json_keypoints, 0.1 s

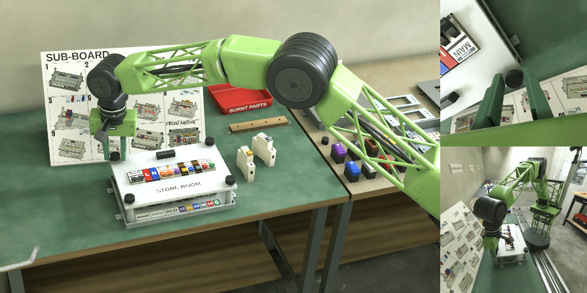R 1070 204 80, 0 0 -100, 83 55 0, 31. Base. Camera 176 1213 1165, 40 -68 -61, -84 -54 5
{"arm": {"points": [1069.9, 203.4, 200.3, 1049.0, 189.7, 80.3, 1091.2, 217.5, 80.4]}, "base": [0.0, 0.0, 0.000]}

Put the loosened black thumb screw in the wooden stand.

{"arm": {"points": [1069.9, 203.4, 200.4, 1045.5, 197.7, 80.4, 1094.7, 209.5, 80.5]}}
